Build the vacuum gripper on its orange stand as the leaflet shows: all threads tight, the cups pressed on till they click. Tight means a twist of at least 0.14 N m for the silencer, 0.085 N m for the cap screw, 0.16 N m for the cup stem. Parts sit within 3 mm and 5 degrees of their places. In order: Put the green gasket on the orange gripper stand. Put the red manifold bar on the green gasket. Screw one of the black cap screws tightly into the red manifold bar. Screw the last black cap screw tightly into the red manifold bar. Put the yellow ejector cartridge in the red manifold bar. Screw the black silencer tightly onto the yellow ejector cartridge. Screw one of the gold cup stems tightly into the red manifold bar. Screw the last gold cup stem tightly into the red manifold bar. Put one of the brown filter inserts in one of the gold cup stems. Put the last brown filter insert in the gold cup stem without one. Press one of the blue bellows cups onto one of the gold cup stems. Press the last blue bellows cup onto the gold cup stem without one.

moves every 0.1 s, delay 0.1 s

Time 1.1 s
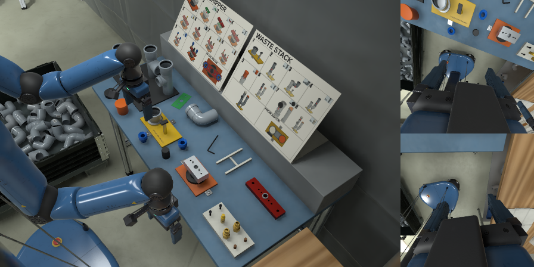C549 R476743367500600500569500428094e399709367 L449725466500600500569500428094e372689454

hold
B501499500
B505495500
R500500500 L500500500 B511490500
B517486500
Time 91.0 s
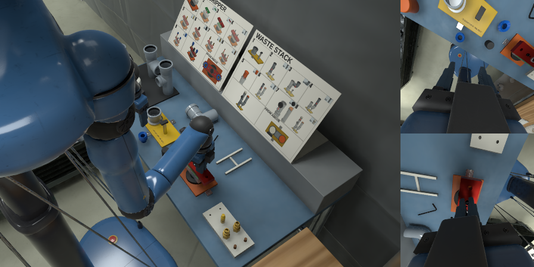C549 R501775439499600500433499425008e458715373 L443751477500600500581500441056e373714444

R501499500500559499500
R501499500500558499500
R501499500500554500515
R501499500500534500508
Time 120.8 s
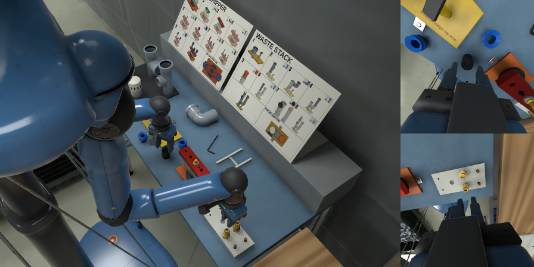C549 R523765383500600501556501417018e445714368 L466785471500600500590500456045e389715450

hold
hold
hold
L500504500
L501509501
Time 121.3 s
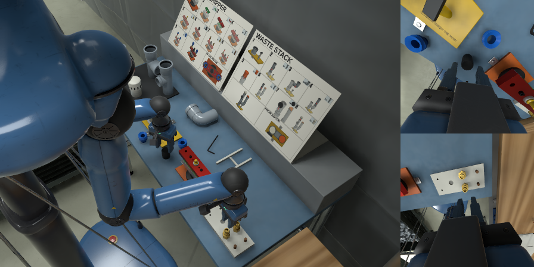C549 R524765383500600500556500417018e446714368 L466785471500600500590500456045e389715450

L501514501
L500517500
L499515500
L500510500
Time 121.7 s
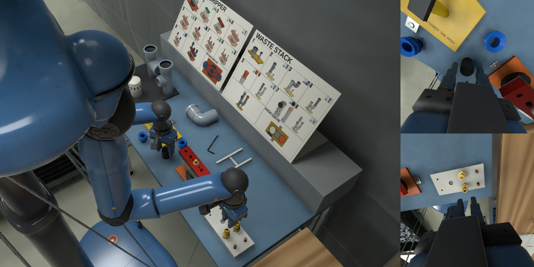C549 R524765383500600500556500417018e446714368 L466791471500600500590500456045e391714450

L500505500
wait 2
L500499500500500500460
L500499500500500500460
L500500500500500500460
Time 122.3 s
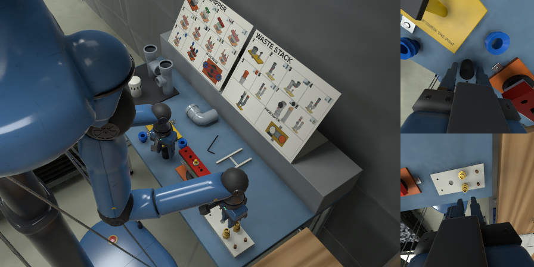C549 R524765383500600500556500417018e446714368 L466793471500600500590500456045e391714451

hold
hold
L500499500500500500468
hold
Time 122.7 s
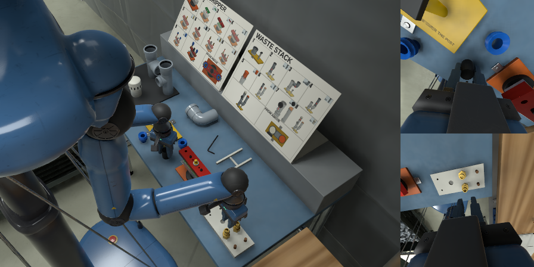C549 R524765383500600500556500417018e446714368 L466793471500600500590500456031e391714451

hold
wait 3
L500495499
L500487499500499500500
L500477499500498500500
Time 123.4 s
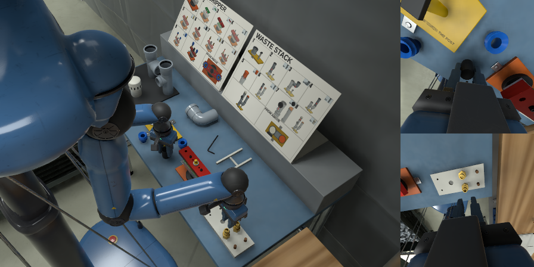C549 R524765383500600500556500417018e446714368 L466792471500600500590500456031e391714451

L502468498500494500500
L507463494500483500500
L513462490500471501500
L521462484499463501500
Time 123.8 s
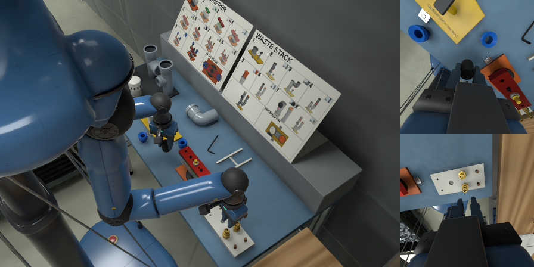C549 R524765383500600500556500417018e446714368 L469775469500600501598500481031e391714450

L527463478499458500500
L531470475500455500500
L532480474500455500500
L532489474500455500500
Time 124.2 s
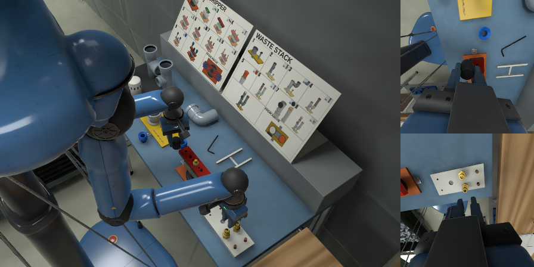C549 R524765383500600500556500417018e446714368 L480763460500600500593500537031e399713450

L531496475500455500500
L527500478500456499500
L523502482500458499500
L515504487499467499500
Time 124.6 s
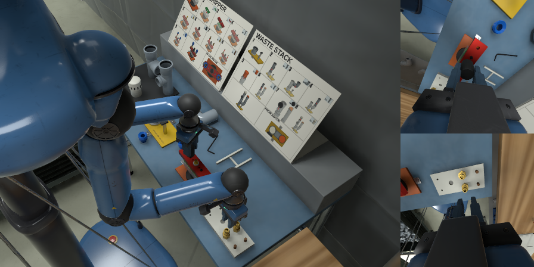C549 R524765383500600500556500417018e446714368 L493762450500600501549500587031e412710449

L509506492499479499500
L504504497500490500500
L501501499500497500500
hold
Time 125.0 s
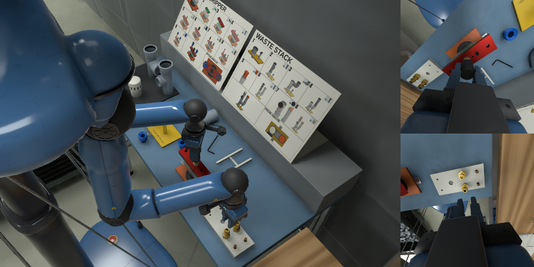C549 R524765383500600500556500417018e446714368 L497764447500600500524500597031e417708448

hold
hold
L500503500
L501507500
L501510500
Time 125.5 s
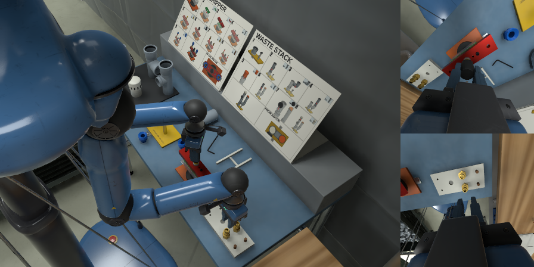C549 R524765383500600500556500417018e446714368 L497765447500600500524500597031e417708448

L500511500
L500510500
L499508500
L500504499
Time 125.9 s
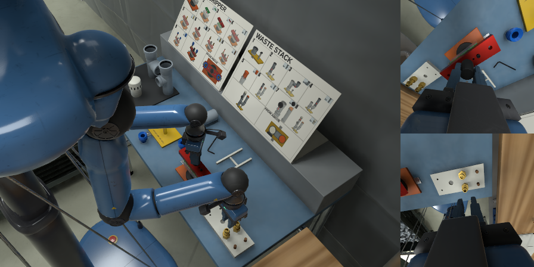C549 R524765383500600500556500417018e446714368 L497770446500600500524500597031e417708448

hold
hold
L500500500500524500500
L500501500500549500500
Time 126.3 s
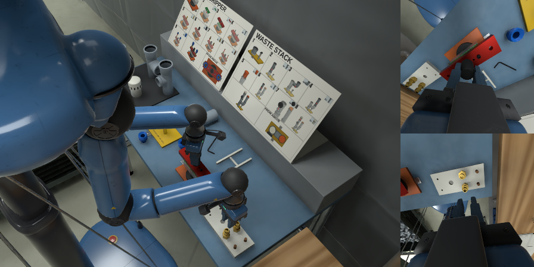C549 R524765383500600500556500417018e446714368 L497770446500600500538500593031e417708448

L500500500500558500500
L500500500500559500500
L500500499500559500500
L501500499500559500500
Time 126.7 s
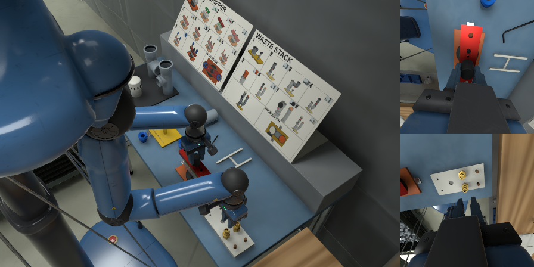C549 R524765383500600500556500417018e446714368 L497770446500600500592500539031e417708447

L500500499500559500500
L500500499500559500500
L500500499500559500500
L500500499500559500500
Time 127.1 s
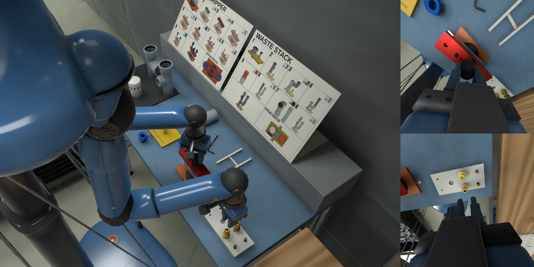C549 R524765383500600500556500417018e446714368 L497770446500600500588500453031e417708447

L500500499500559500500
L500500499500559500500
L500500499500559500500
L500500499500559500500
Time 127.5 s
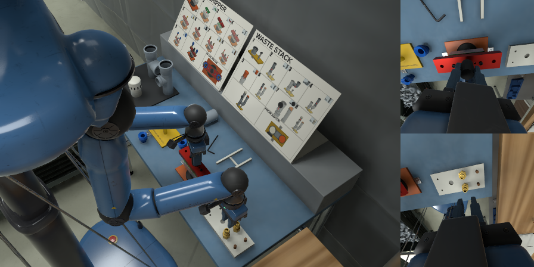C549 R524765383500600500556500417018e446714368 L497770446500600500518500402031e417708447

L500500499500558500500
L500500499500559500500
L500500499500559500500
L500500499500559500500
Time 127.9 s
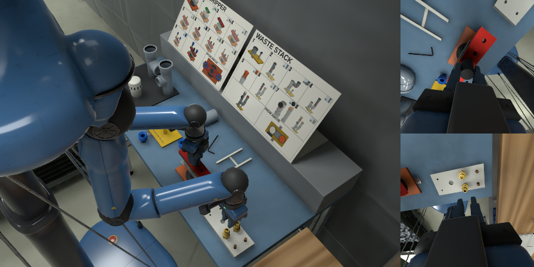C549 R524765383500600500556500417018e446714368 L497770447500600500434500425031e417708447

L500500499500559500500
L500500499500559500500
L500500500500559500500
L500500500500559500500
